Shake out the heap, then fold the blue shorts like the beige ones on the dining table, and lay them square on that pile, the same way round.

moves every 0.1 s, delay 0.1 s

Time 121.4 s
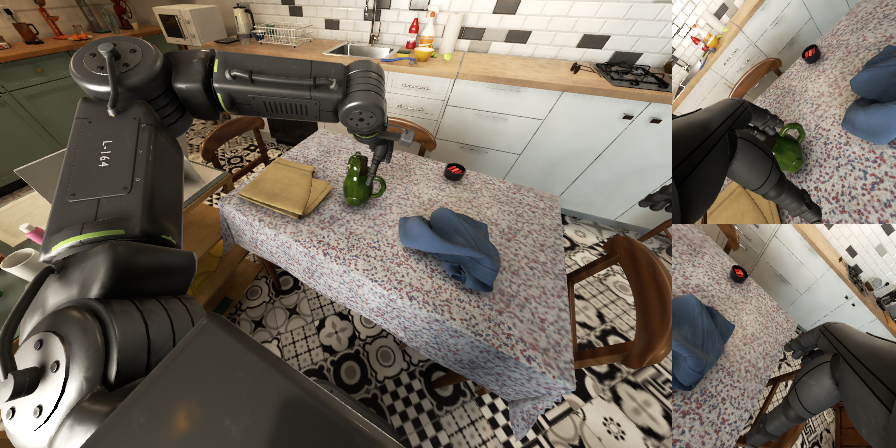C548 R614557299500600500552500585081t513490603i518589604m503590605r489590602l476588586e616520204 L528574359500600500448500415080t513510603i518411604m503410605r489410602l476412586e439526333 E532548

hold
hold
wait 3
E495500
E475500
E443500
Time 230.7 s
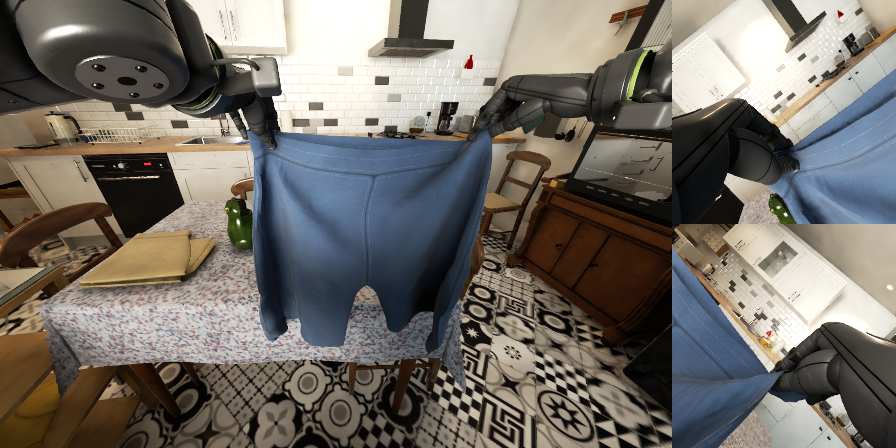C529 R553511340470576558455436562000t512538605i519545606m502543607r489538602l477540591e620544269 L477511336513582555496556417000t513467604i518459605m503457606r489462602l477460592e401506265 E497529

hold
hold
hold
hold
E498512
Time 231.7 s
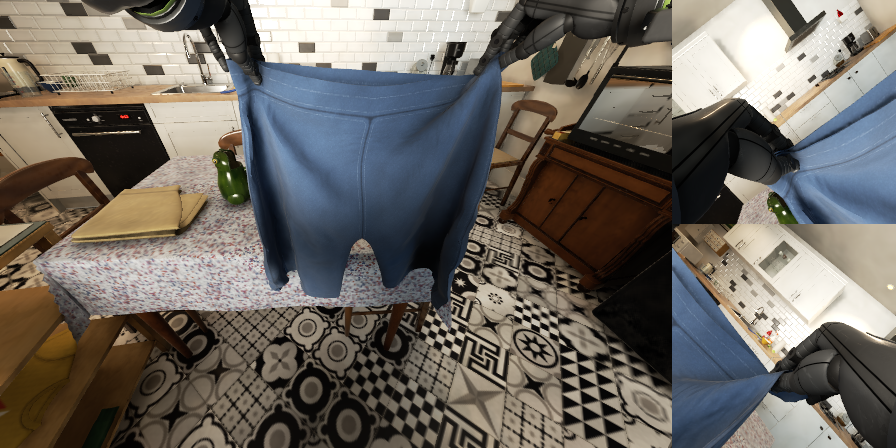C540 R550506343469576557454436561000t512538605i519545606m502543607r489538602l477540591e618540274 L474506337511582556498556417000t513467604i518459605m503457606r489462602l477460592e401503264 E496540

hold
hold
hold
hold
hold
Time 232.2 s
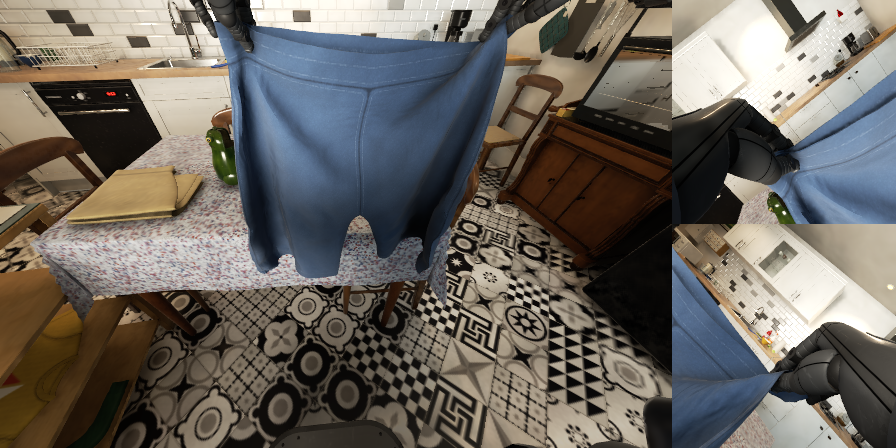C543 R550505344469576557453436561000t512538605i519545606m502543607r489538602l477540591e618539275 L473505338511582556499556417000t513467604i518459605m503457606r489462602l477460592e401502264 E495543

hold
hold
hold
hold
hold
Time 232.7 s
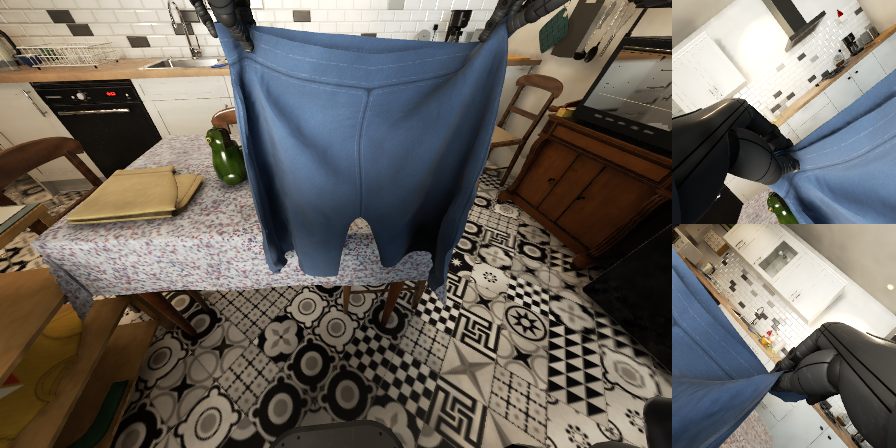C543 R550505344469576557453436561000t512538605i519545606m502543607r489538602l477540591e618539275 L473505338511582556499556417000t513467604i518459605m503457606r489462602l477460592e401502264 E495543

hold
hold
hold
hold
hold
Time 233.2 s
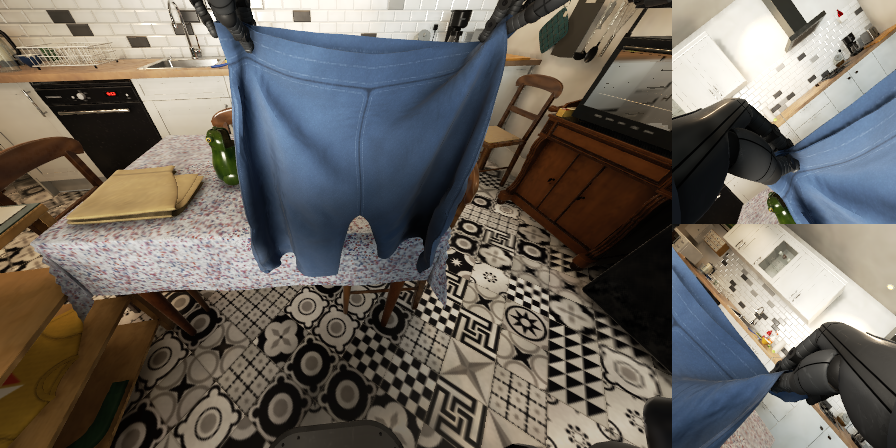C543 R550505344469576557453436561000t512538605i519545606m502543607r489538602l477540591e618539275 L473505338511582556499556417000t513467604i518459605m503457606r489462602l477460592e401502264 E495543

hold
hold
hold
hold
hold
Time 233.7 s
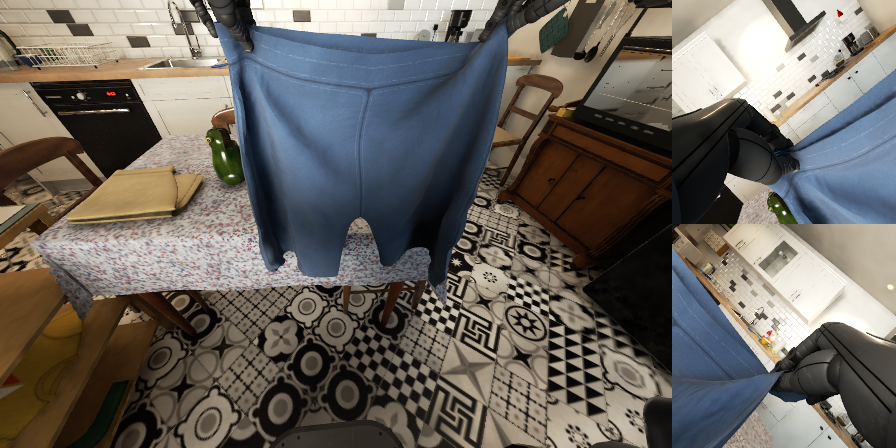C543 R550505344469576557453436561000t512538605i519545606m502543607r489538602l477540591e618539275 L473505338511582556499556417000t513467604i518459605m503457606r489462602l477460592e401502264 E495543

hold
hold
hold
hold
hold
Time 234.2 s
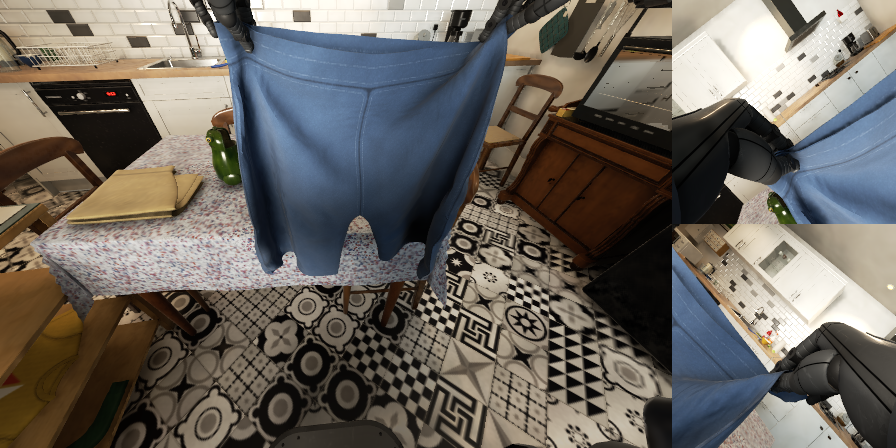C543 R550505344469576557453436561000t512538605i519545606m502543607r489538602l477540591e618539275 L473505338511582556499556417000t513467604i518459605m503457606r489462602l477460592e401502264 E495543

hold
hold
hold
hold
hold
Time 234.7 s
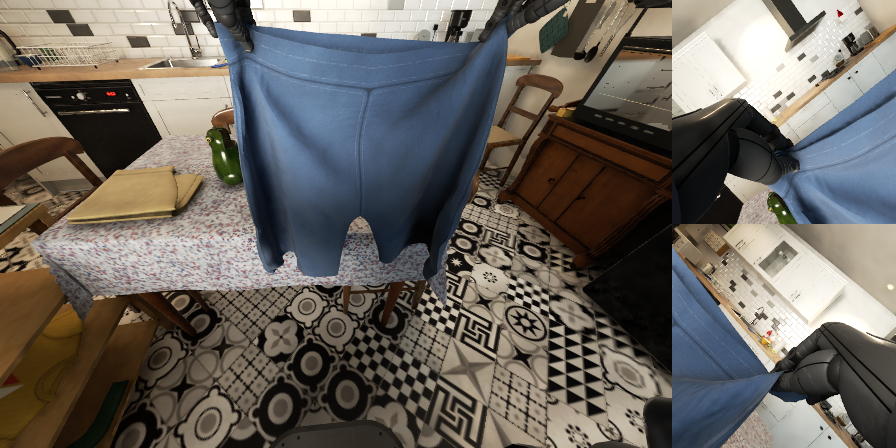C543 R550505344469576557453436561000t512538605i519545606m502543607r489538602l477540591e618539275 L473505338511582556499556417000t513467604i518459605m503457606r489462602l477460592e401502264 E495543

hold
hold
hold
hold
hold
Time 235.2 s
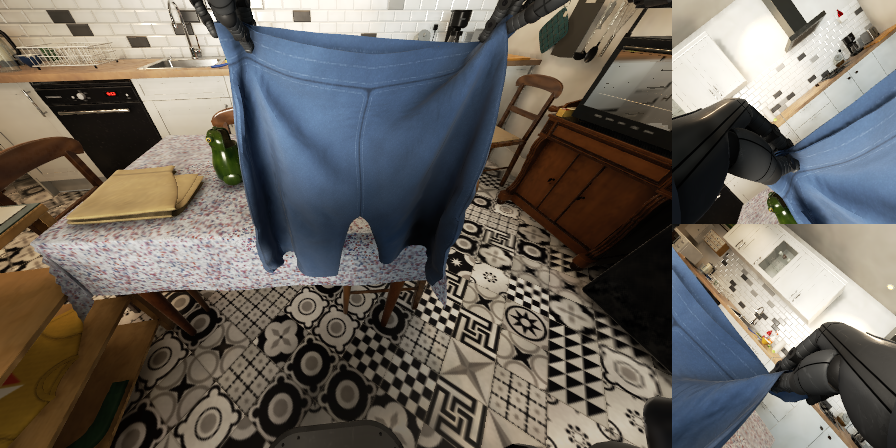C543 R550505344469576557453436561000t512538605i519545606m502543607r489538602l477540591e618539275 L473505338511582556499556417000t513467604i518459605m503457606r489462602l477460592e401502264 E495543

hold
hold
hold
hold
hold
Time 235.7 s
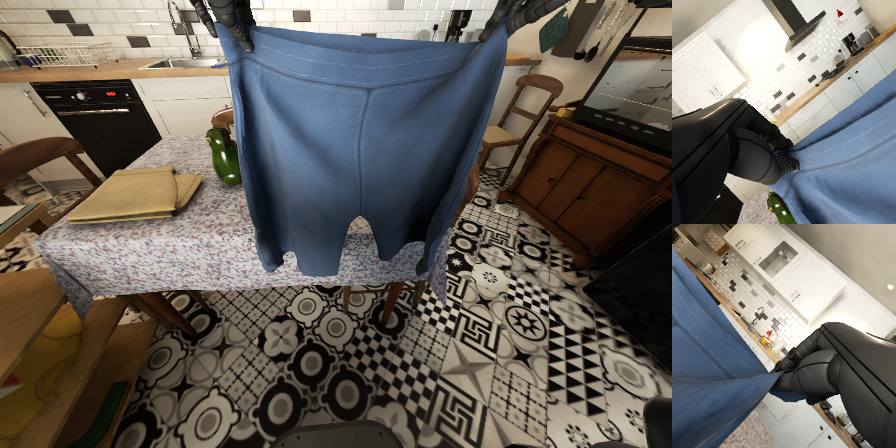C543 R550505344469576557453436561000t512538605i519545606m502543607r489538602l477540591e618539275 L473505338511582556499556417000t513467604i518459605m503457606r489462602l477460592e401502264 E495543

hold
hold
hold
hold
hold
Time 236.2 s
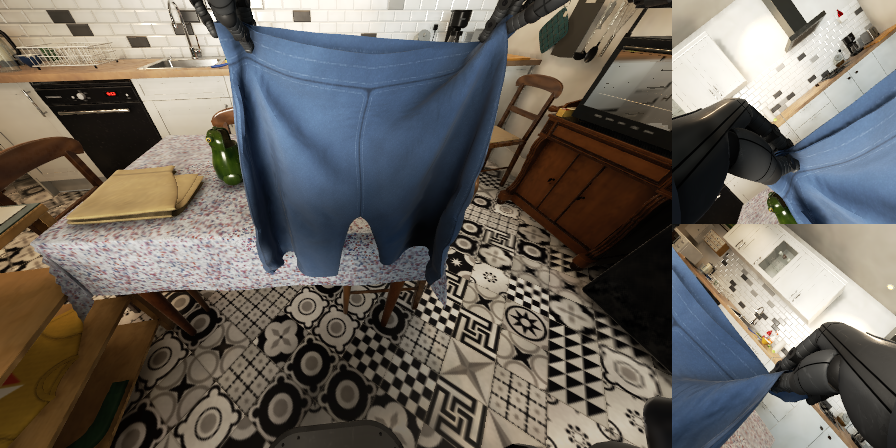C543 R550505344469576557453436561000t512538605i519545606m502543607r489538602l477540591e618539275 L473505338511582556499556417000t513467604i518459605m503457606r489462602l477460592e401502264 E495543

hold
hold
hold
hold
hold
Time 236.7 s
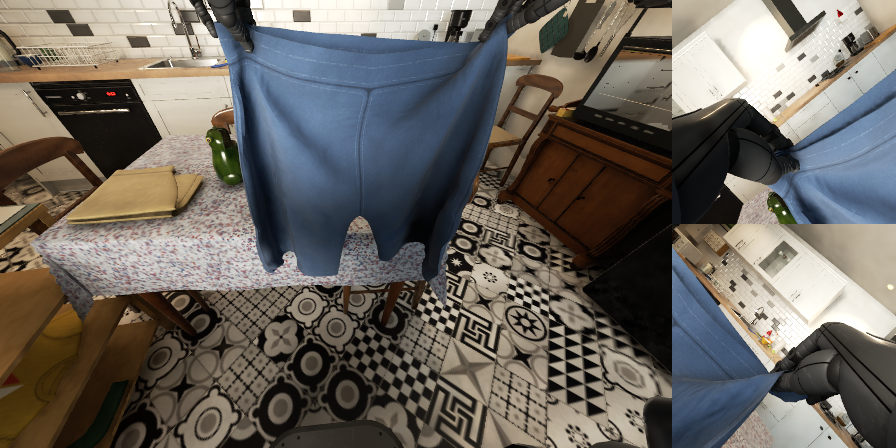C543 R550505344469576557453436561000t512538605i519545606m502543607r489538602l477540591e618539275 L473505338511582556499556417000t513467604i518459605m503457606r489462602l477460592e401502264 E495543

hold
hold
hold
hold
hold
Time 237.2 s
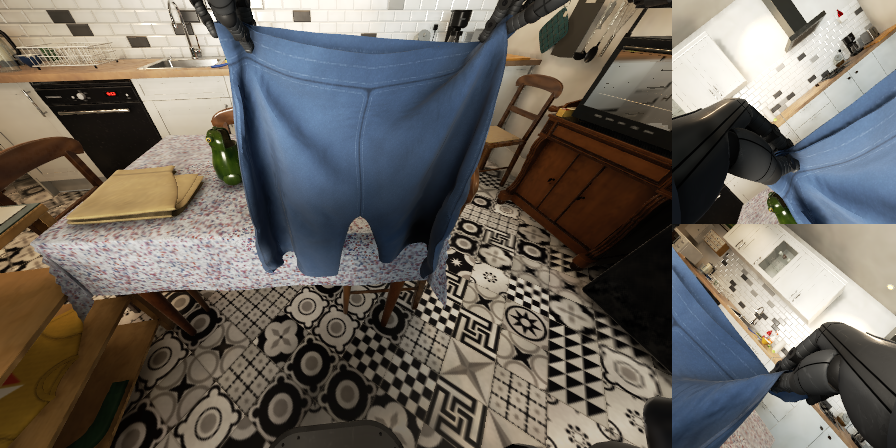C543 R550505344469576557453436561000t512538605i519545606m502543607r489538602l477540591e618539275 L473505338511582556499556417000t513467604i518459605m503457606r489462602l477460592e401502264 E495543

hold
hold
hold
hold
hold
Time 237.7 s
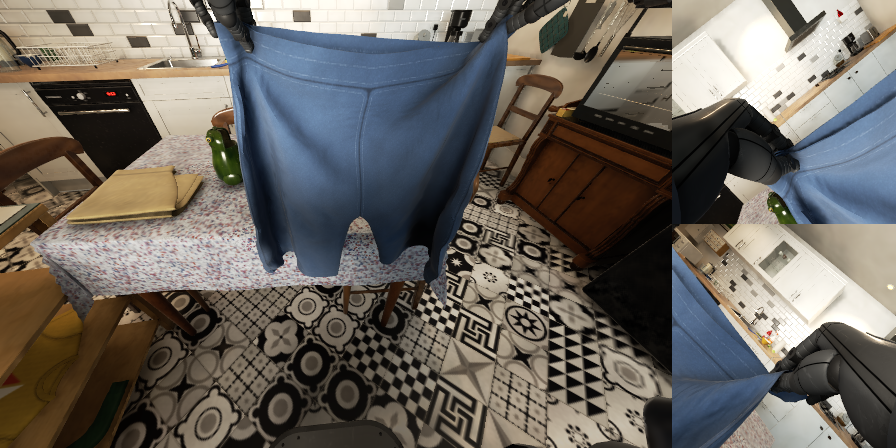C543 R550505344469576557453436561000t512538605i519545606m502543607r489538602l477540591e618539275 L473505338511582556499556417000t513467604i518459605m503457606r489462602l477460592e401502264 E495543

hold
hold
hold
hold
hold
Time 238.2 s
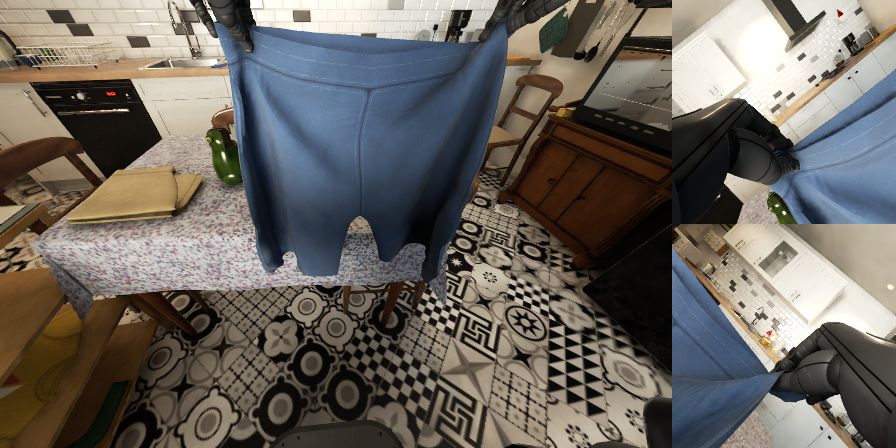C543 R550505344469576557453436561000t512538605i519545606m502543607r489538602l477540591e618539275 L473505338511582556499556417000t513467604i518459605m503457606r489462602l477460592e401502264 E495543

hold
hold
hold
hold
hold
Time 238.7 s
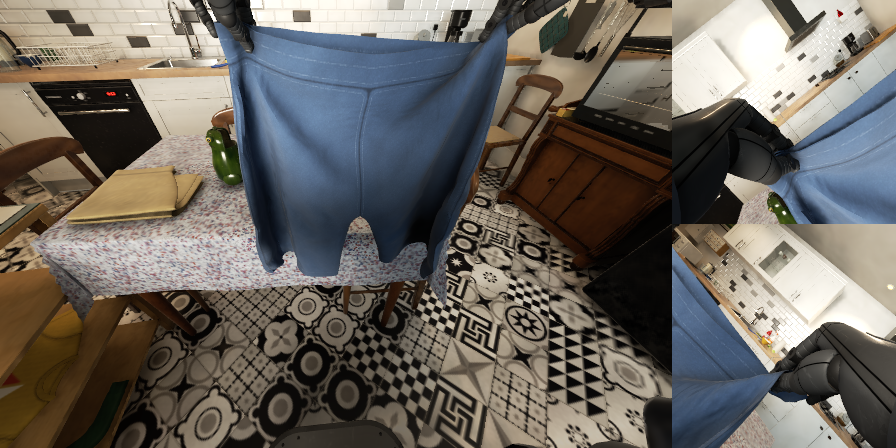C543 R550505344469576557453436561000t512538605i519545606m502543607r489538602l477540591e618539275 L473505338511582556499556417000t513467604i518459605m503457606r489462602l477460592e401502264 E495543

hold
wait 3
Re497505507
hold
R498504499e497510509 L498504499
R497511498499501499500e500509503 L496510498499500501500
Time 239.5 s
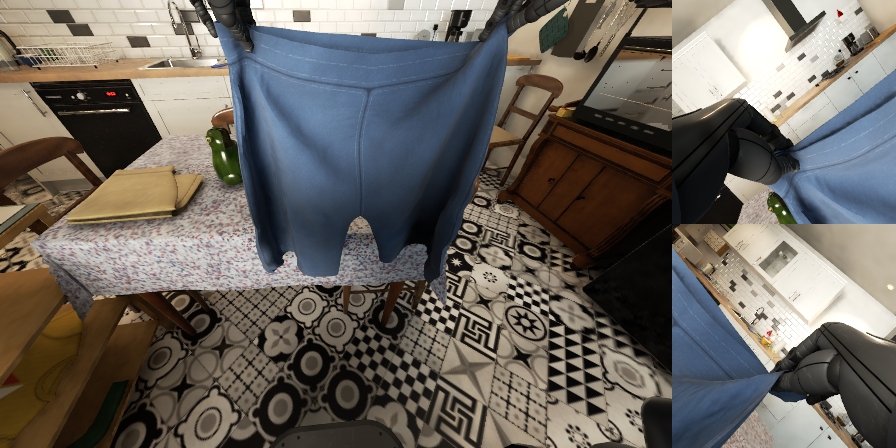C543 R550505344469576557453436561000t512538605i519545606m502543607r489538602l477540591e617540276 L473505338511582556499556417000t513467604i518459605m503457606r489462602l477460592e401502264 E495543

R494521497499503498500 L492520498497499501500
R492529496498504498500 L489529498495499502500
R490537496498505497500 L487537498494499503500
R489543496498505497500 L486543498494499503500e488512501
R490547496498506497500 L486546498493499503500
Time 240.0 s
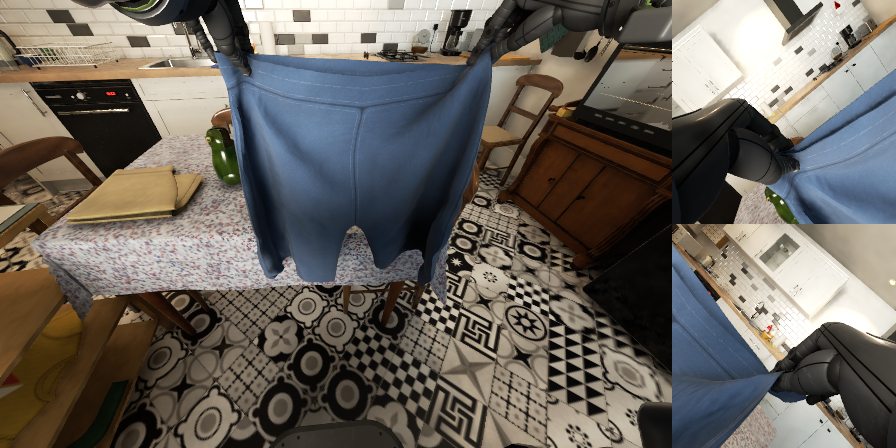C543 R548513343472578557454437563000t512538605i519545606m502543607r489538602l477540591e618544276 L471513338509585553498553415000t513467604i518459605m503457606r489462602l477460592e398505264 E495543

R490547496498506497500 L486546498493499503500
R492547497498506496500 L488546497492499504500
R493547498497506496500 L490546498492498504500
R495546499497505496500 L493546499493498504500
R496546499497505497500 L495546500493498503500e499509509
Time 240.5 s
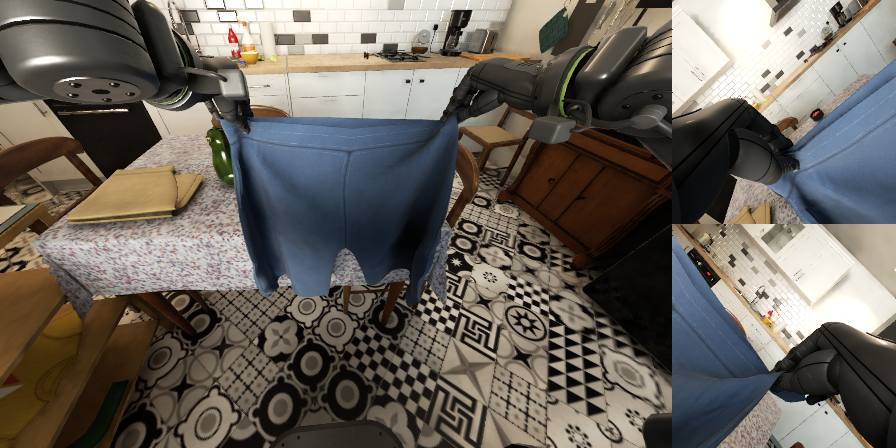C543 R545532343480580556457441568000t512538605i519545606m502543607r489539603l477540591e621548272 L466531337504589545497545411000t513467604i518458605m503457607r489462602l477460592e394510265 E495543

R498545502 L496546502493498502500
R499546506498501499500 L497546506493498501500
R499547512497499500500 L497547512493498501500t506463476
R499548518497498500500 L497547518493498500500
R500546523497498500500 L497547524494498500500e507515522
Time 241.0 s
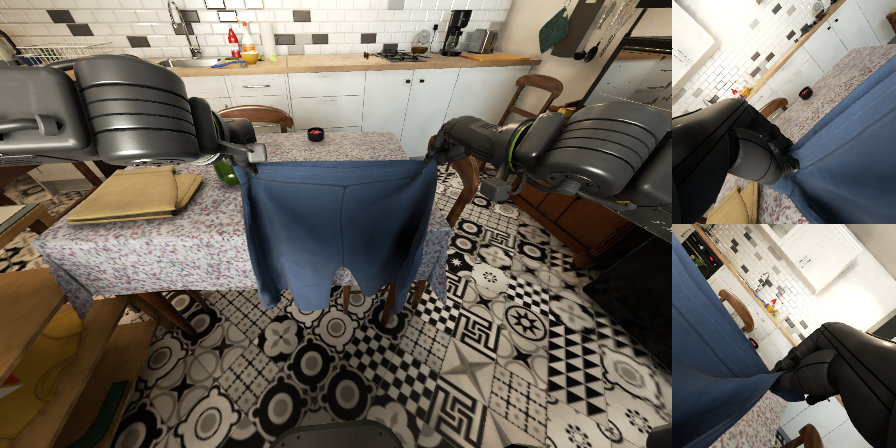C543 R543550345484582554458444572000t512538605i519545606m502543607r489539603l477540591e622553269 L464550339501593536499536407000t513467604i518458605m503457607r489462602l477460592e394514270 E495543

R500545527497498500500 L497545527494498500500e509515523
R499541530497498500500 L497542530494498500500e511514523
R499538532497498500500 L497538532494498500500
R499533533498498500500 L496533533495498500500
R499529534498497500500 L496529534496498500500
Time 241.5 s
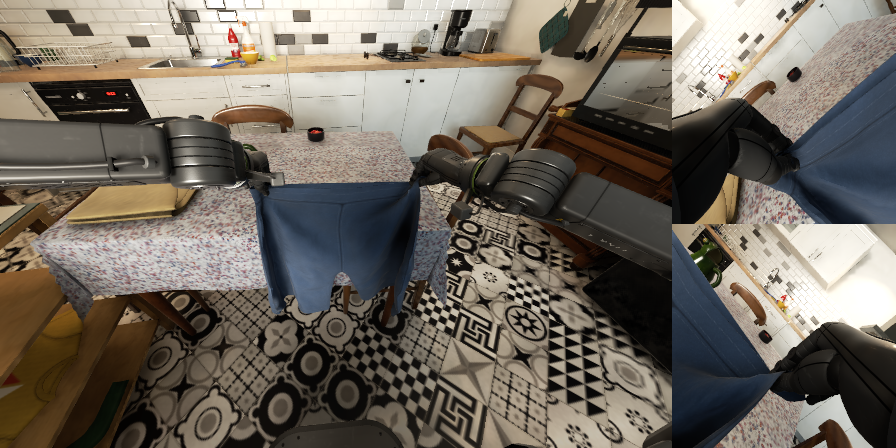C543 R543567355482585550456447573000t512538605i519545606m502543607r489539603l477540591e621558272 L464567349500596528501528404000t513466604i518458605m503457607r489462602l477460592e397520279 E495543

R498525536498497500500e488508521 L496526535
R498523538498497500500e486507523 L496523537498498500500
R498521541498497500500e483506526 L496521541499498500500
R498520543498497500500e481508527 L496520543499498500500
R497517546498497500500e478507529 L496518546499498500500
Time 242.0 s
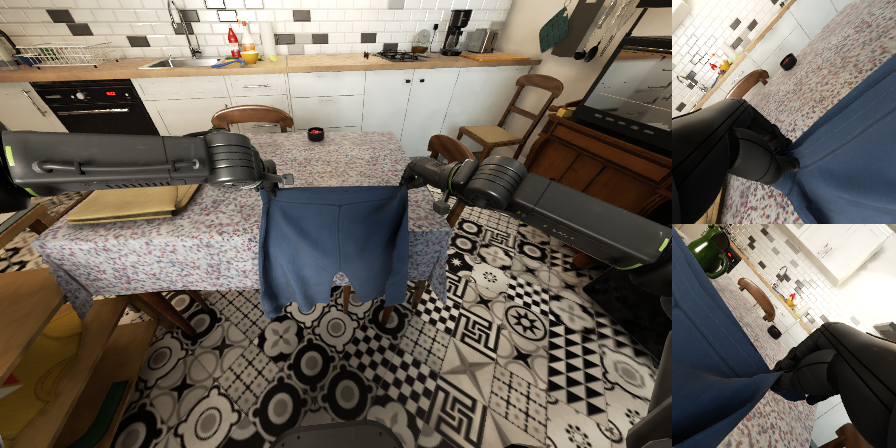C543 R542578368479586546453450572000t512538605i519545606m502543607r489539603l477540591e616561280 L462578363499597523504523403000t513466604i518458605m503457606r489462602l477460592e402526287 E495543

R497515549498497500500e475504531 L495516548499498500500
R497512549498498500500e472500533 L496513549
R496510547498497501500e472489532 L496509547500498500500
R493506539499497501500e475467529 L497506539
R497502530500499500500 L497502530500499500500
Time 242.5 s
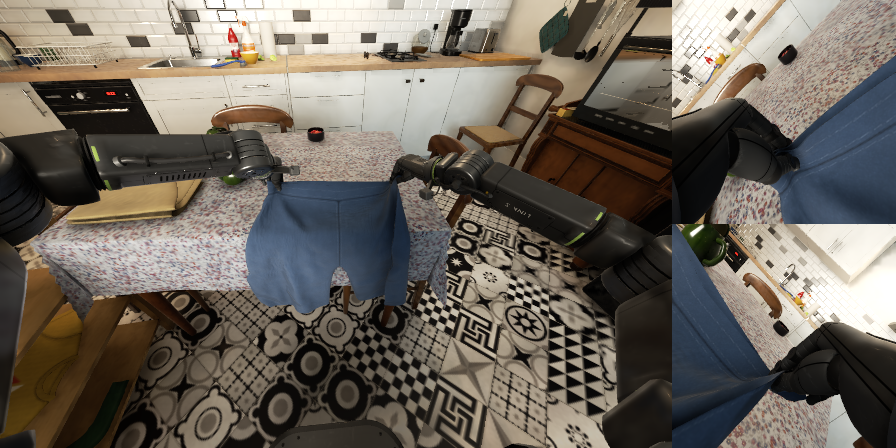C543 R540585386477588542449452572000t512538605i519545606m502543607r489539603l477540591e607562291 L461585381498598520506520402000t513466604i518458606m503457606r489462602l477460592e411531295 E495543

R501498521 L498500521
R504497513501502499500e487462509 L498499513
hold
hold
R501498500
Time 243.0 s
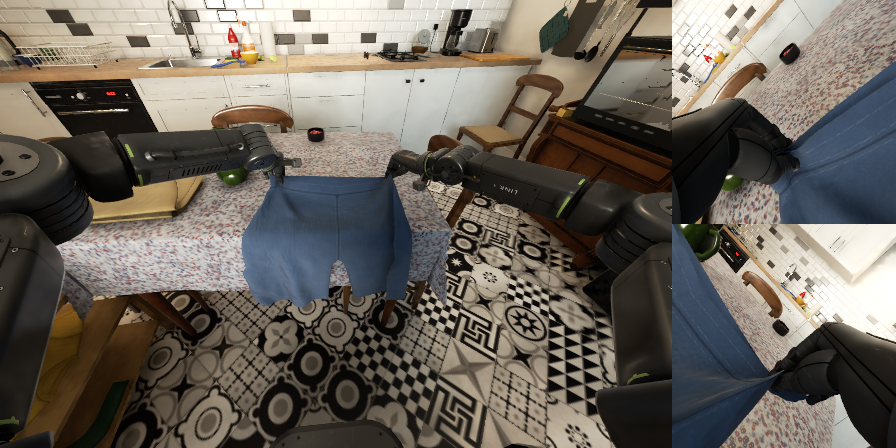C543 R540587395476588542449452571000t512538605i519545606m502543607r489539602l477540591e601550297 L460587389498598520507520402000t513466604i518458606m503457606r489462602l477460592e416535298 E495543

hold
hold
hold
hold
hold
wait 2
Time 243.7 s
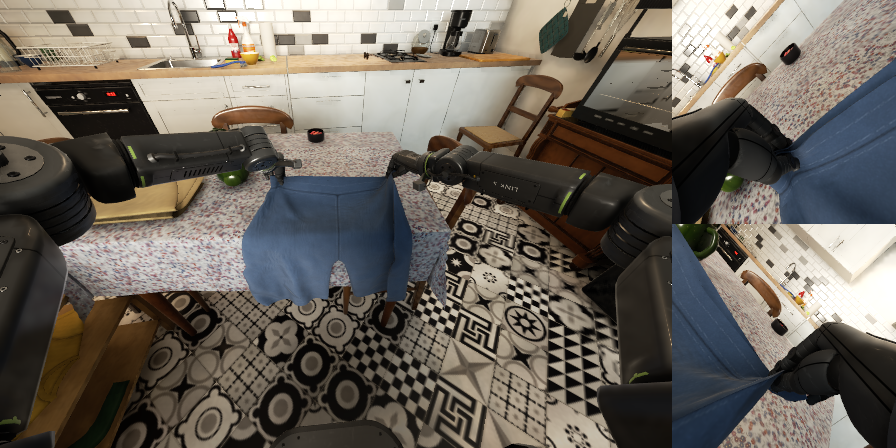C543 R540587395476588542449452572000t512538605i519545606m502543607r489539603l477540591e601548297 L460587390498598520507520402000t513466604i518458606m503457606r489462602l477460592e417535299 E495543

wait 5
B503500500
B509500500
B517500500
B526500500
B534500500
B541500499
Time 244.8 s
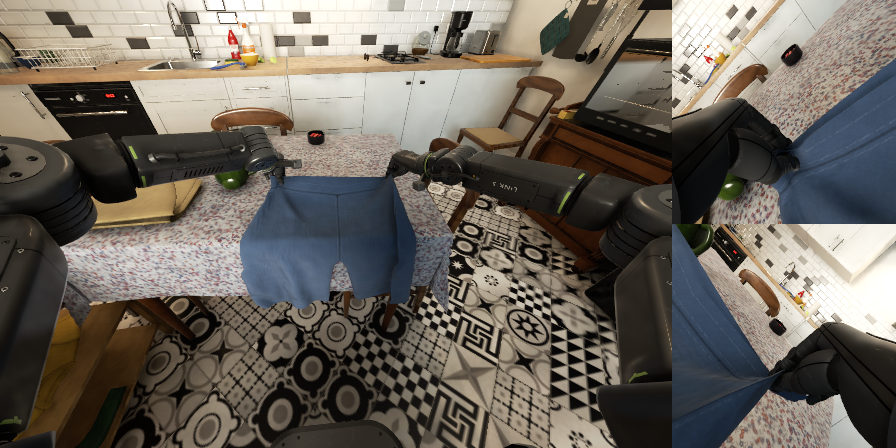C543 R540587396477588542449452572000t512538605i519545606m502543607r489539603l477540591e601548299 L460587390498598520507520402000t513466604i518458606m503457606r489462602l477460592e417535300 E495543

B546500499
B551500500
B555500500
B557500500
B557500499
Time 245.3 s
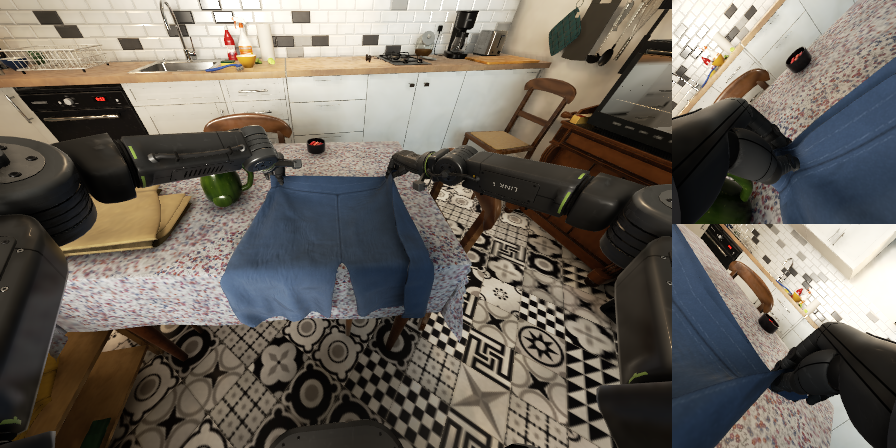C543 R540587395477588542449452572000t512538605i519545606m502543607r489539603l477540591e601548298 L460587390498598520507520402000t513466604i518458606m503457606r489462602l477460592e417535299 E495543

B557500499
B555500499
B552500500
B548500500
B542500500
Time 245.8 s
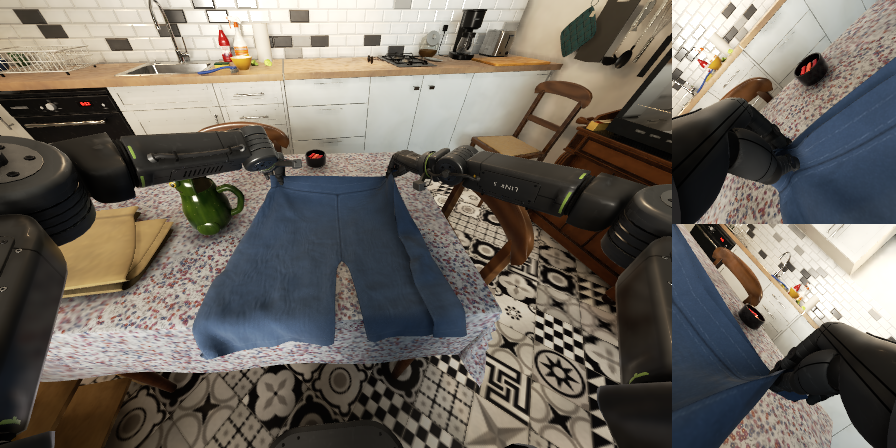C543 R540587395476588542449452572000t512538605i519545606m502543607r489539603l477540591e601548297 L461587390498598520507520402000t513466604i518458606m503457606r489462602l477460592e417535298 E495543

B535500500
B528500500
B521500500
B512500500
hold
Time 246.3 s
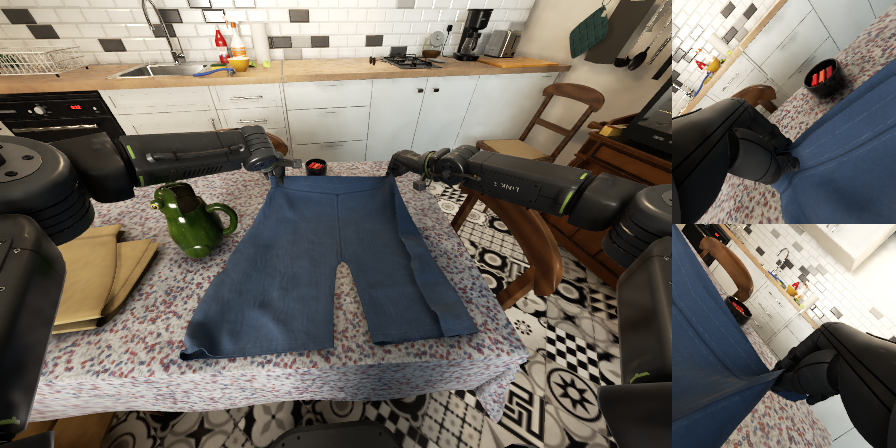C543 R540587395476588542449452572000t512538605i519545606m502543607r489539603l477540591e601548297 L461587389498598520507520402000t513466604i518458606m503457606r489462602l477460592e417535298 E495543

hold
hold
hold
hold
hold
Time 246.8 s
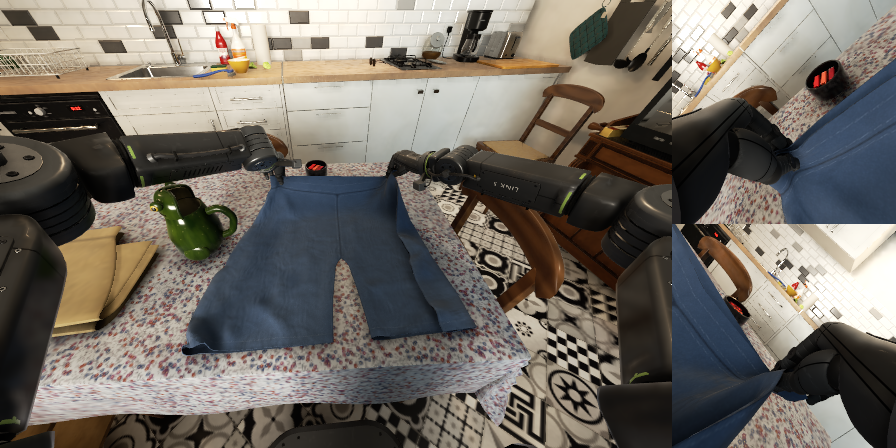C543 R540587395477588542449452572000t512538605i519545606m502543607r489539603l477540591e601548298 L460587390498598520507520402000t513466604i518458606m503457606r489462602l477460592e417535299 E495543

hold
hold
E500505
E498521
E496540
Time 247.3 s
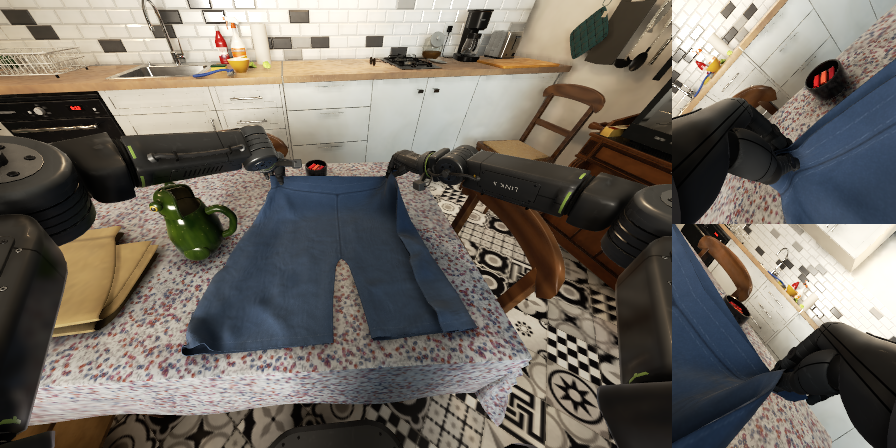C543 R540587395477588542449452572000t512538605i519545606m502543607r489539603l477540591e601548298 L460587390498598520507520402000t513466604i518458606m503457606r489462602l477460592e417535299 E495543

E495549
E496538
hold
hold
hold
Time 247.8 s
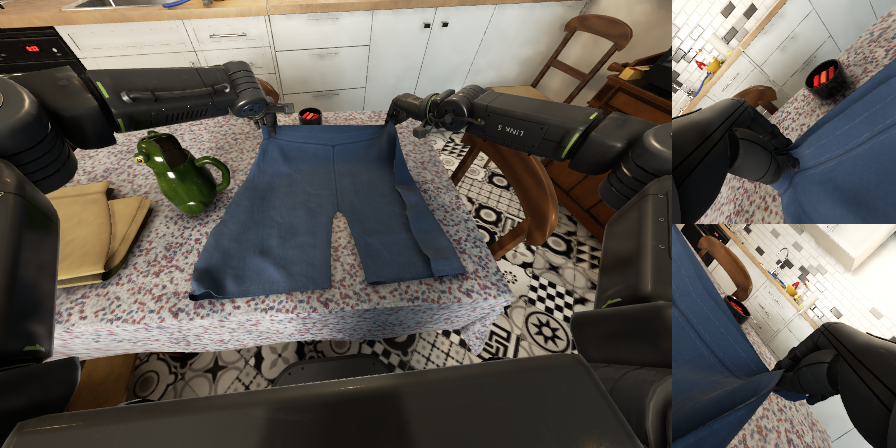C554 R537584398476588541448452571000t512538605i519545606m502543607r489539603l477540591e600545302 L458584391498598520508520402000t513466604i518458606m503457606r489462602l477460592e415531299 E494554

hold
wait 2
R499502499 L499503500
R499506501501501500500 L499507501
R499512503 L499514503499500500500
R499517504502502501500 L498519505498500500500
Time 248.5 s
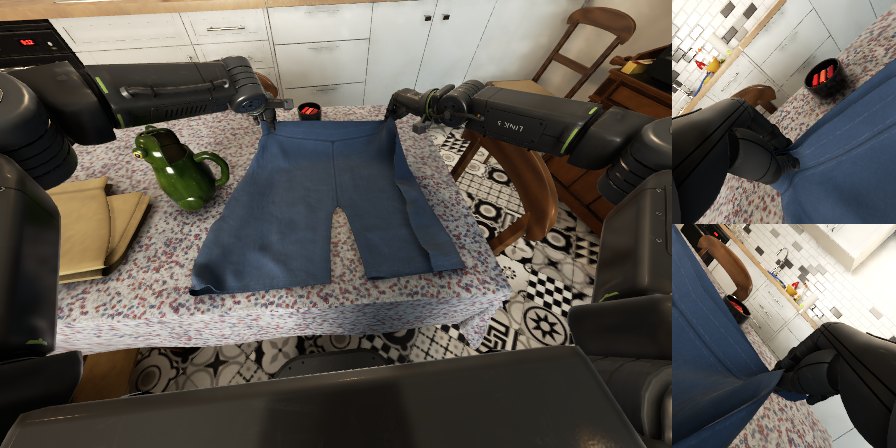C554 R537585399476588542448452571000t512538605i519545606m502543607r489539603l477540591e599545302 L457585392498598520509520402000t513466604i518458606m503457606r489462602l477460592e416532300 E494554

R499522505502503501500 L497524507
R499525506502503502500 L497526508498499499500
R499525507502503501500 L497526508498499499500
R500524507502503501500 L498525507498499499500
R500520505502503501500 L498521505498500500500
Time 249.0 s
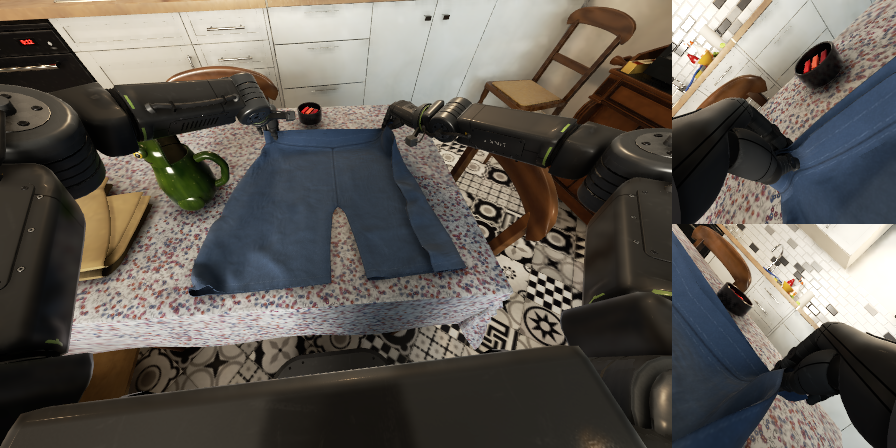C554 R537593402476586544451450571000t512538605i519545606m502543607r489539603l477540591e598549304 L457594395498599517509517402000t513466604i518458606m503457606r489462602l477460592e418537302 E494554

R500515504 L498516504498500500500
R500509502 L498510502
hold
R500501499
hold
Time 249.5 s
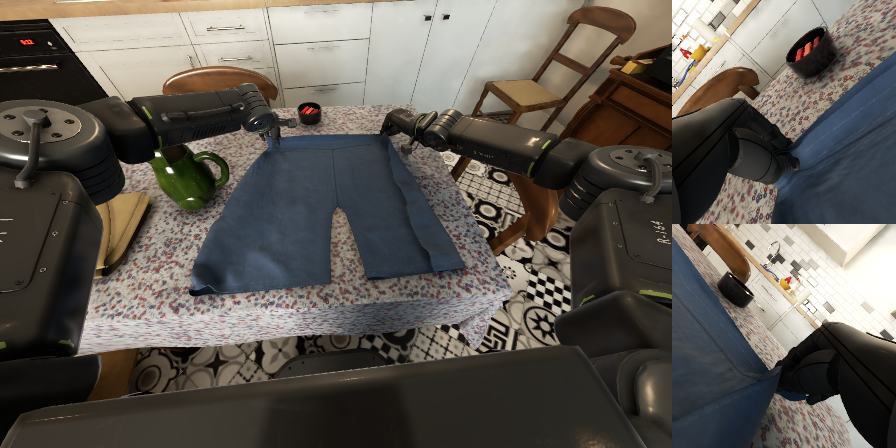C554 R537599403476585546453448571000t512538605i519545606m502543607r489540603l477540591e596556305 L456600396499599515509515402000t514466604i518458606m503457606r489462602l477460592e420542303 E494554

hold
R499498498
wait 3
R500500499 Lt505464477
Rt506533481i497479490m502490493r500502500l499503501 Lt503472484i498517491m501508494r499496501l499496501
Rt503510494i498496497m501504498r500510500l498511502 Lt500493496i499496500m500494499r499486501l498488502
Rt501486500i499511500m501513499r500516500l499516501 Lt499514500i500484500m500485499r498477502l499480501
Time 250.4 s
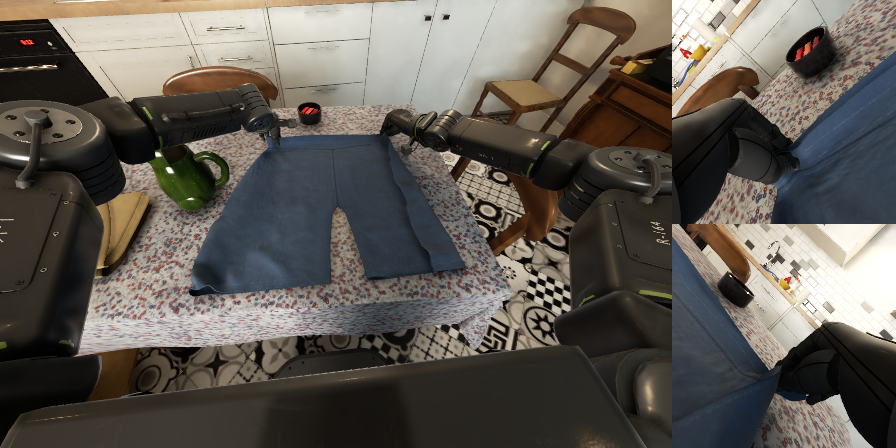C554 R537599403476585546453448571000t512538605i519545606m502544607r489540603l476541592e596556305 L456600397499599515509515402000t514466604i518457606m504457606r489461602l476460592e420542304 E494554

Rt501481500i499511499m500513499r501516499l501516500 Lt499519501i500482499m499481500r499481499l500482500
R499498498t502479500i499514499m501512498 Lt499523501i500483498m499485499r501488499l501489499
Rt501488500i500508499m500506499r501506499l501506499 Lt499511501i500492500m500492500l501494499
Rt500497500i500503500m500502500r500502500l501503499 Lt500503500i500498500m500498500l501496499
Rm500499500 Ll501497499
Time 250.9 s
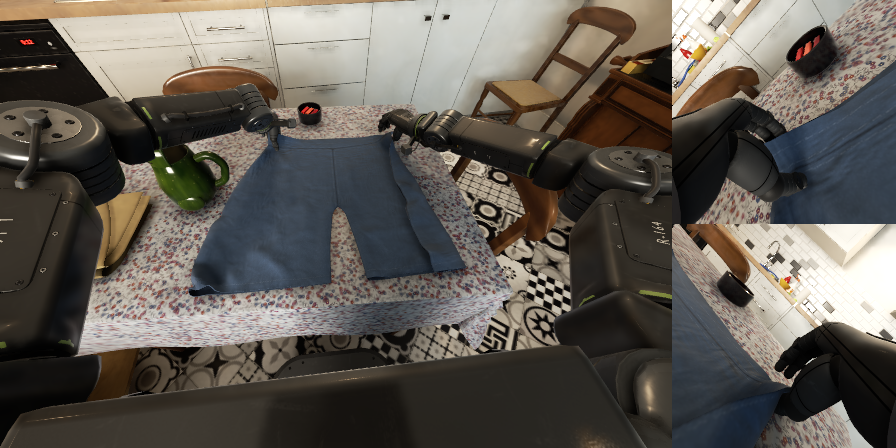C554 R537599403476585546453448572028t513519604i517559605m504560605r490559602l476559592e596556304 L456600397498599515509515402036t513485604i518436605m503437605r489438603l476438592e420542304 E494554

Lm500501500
Li500501500
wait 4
R502499499 L500497500
R507499499 L499495501
R514499499e500481502 L499491503
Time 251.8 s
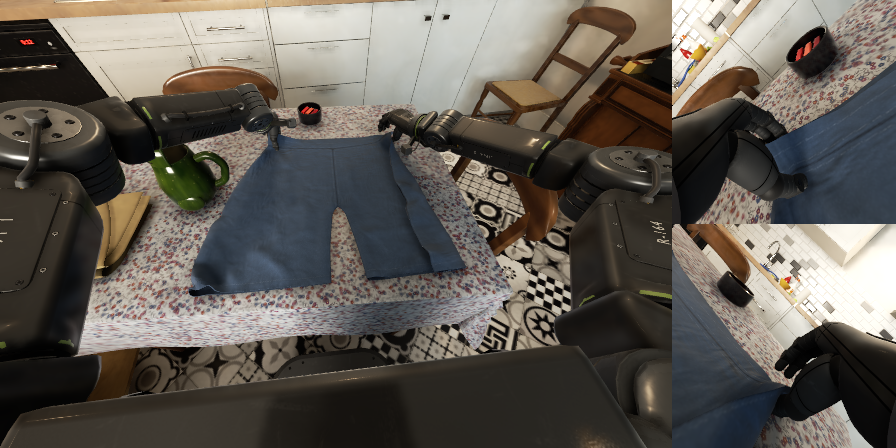C554 R537599403476585546453448572027t513519605i518559605m503559605r489559602l477561592e596556304 L456599397499599515509515402034t513484604i518438605m504438605r489438603l477436591e420542304 E494554

R519499499 L498488504
R522497499500501500500 L498485504
R523495499499502500500 L498483502501500500500
R521492497497503499500e497468499 L498481501
R518490495495504498500e495467500 L498480499502500500500
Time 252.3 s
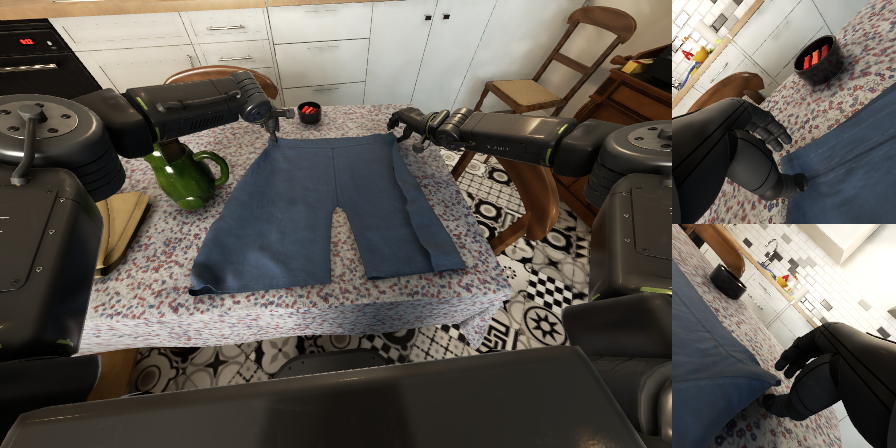C554 R545598404476585546454448572027t513519605i518559605m503559605r489559602l477561592e597547304 L456594398498599515509515402034t513484604i518438605m504438605r489438603l477436591e421540304 E494554

R516486493493506498500e495465498 L498479498
R514483491492507498500e493461497 L498479498502500500500
R512480489492507498500e491459496 L499480497502500500500
R511477488493507497500e496465493 L499480497502500500500
R509476485493506497500e502474490 L500481496502499500500
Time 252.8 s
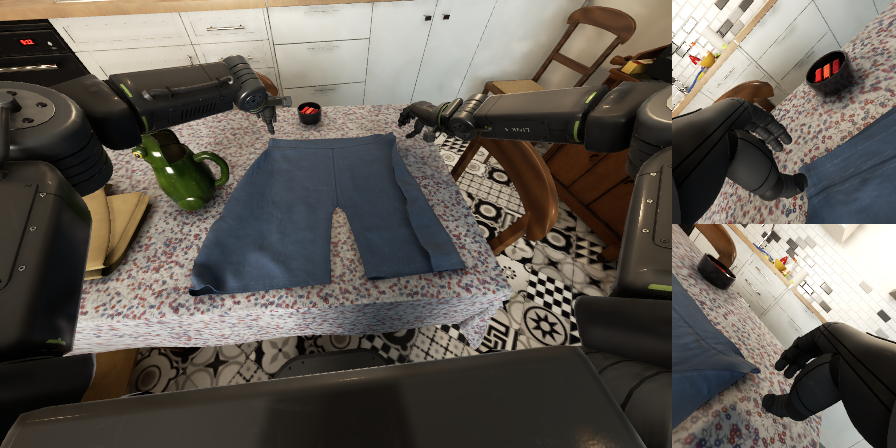C554 R551592401481590540459456580027t513520605i518559605m503559605r489559602l477561592e595534303 L455587398498598517509517402034t513484604i518438605m504438605r489438603l477436591e420537303 E494554

R507475484493506498500e508482487 L500482495502499500500
R504477483493505498500e510488488 L500483495
R501479485494504499500e509493490 L500486495
R500484489e507497493 L499490496501500500500
R499491493498501499500
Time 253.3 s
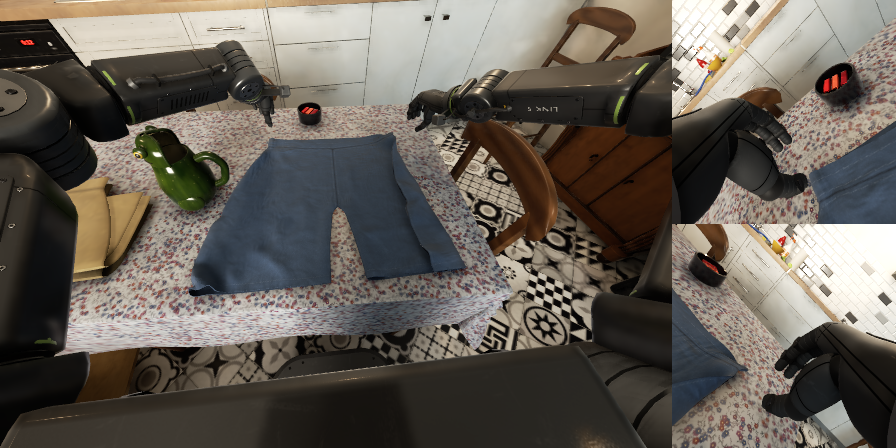C554 R554584396486593533464464586027t513520605i518559605m503559605r489559602l477561592e598526298 L455581397498598519510519402034t513484604i518438605m504438605r489438603l477436591e418533301 E494554

R499495496
hold
hold
hold
R499497498 L503497494501503500500t500506500i500494500m500494500r500493500l501496500
R499495498e502504500 L507494489501506500500t500511500i500488500m500488500r500488500l501490500
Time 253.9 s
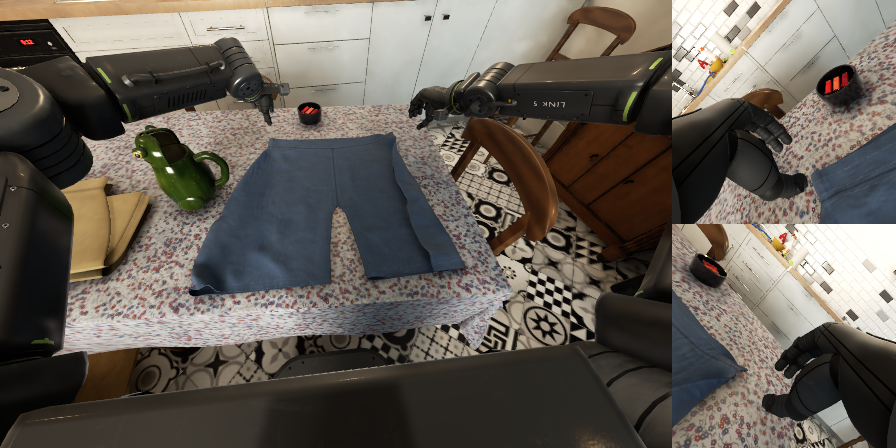C554 R554582395487594532464465587027t513520605i518559605m503559605r489559602l477561592e599525297 L455580397498598520510520403034t513484604i518438605m504438605r489438603l477436591e418533301 E494554

R500491498501501500500e504505499 L513490482502510500500t500512500i500488500m500488500r500488500l500490500
R500488497e505505498 L519487476502513500500
R501485497502501501500e506504497 L524485470502517499500l500498500
R501483497502501501500e505503497 L528484466502519499500l500498500
R501482498502501501500e505503496 L530485463503520499500
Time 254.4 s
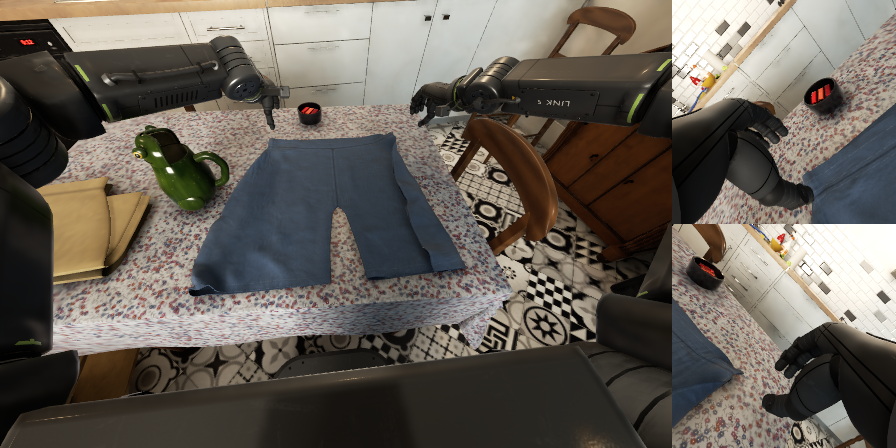C554 R554579395487594533465465587027t513520605i518559605m503559605r489559602l477561592e601526296 L461576391501597522497522403059t513496604i518425605m503425605r489425603l477425591e413530298 E494554

R501482498e504503497 L531486462503521499500
R500482498502501501500e504502497 L532488461503521499500
R501481497e504501497 L533490460503522499500
R501482497502502500500e504503498 L533492459503522499500l500498499
R501481497e504503497 L534493459503522499500
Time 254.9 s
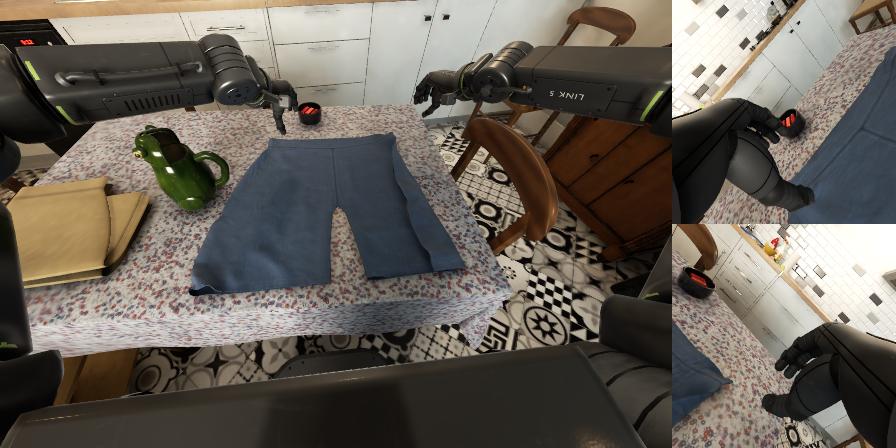C554 R555573395486593535466462586027t513520605i518559605m503559605r489559602l477561592e603527294 L473571377508596525472526408059t513497604i518425605m503425605r489425603l477425592e407527293 E494554

R501482498502502500500 L534496458502521499500
R501481498502501501500 L535498458502520498500
R501481498502501501500 L536500455503518497500l499497499e496501498
R501481498502501501500 L537501453503516496500e497502499
R501482498 L538503450503515495500e498505501
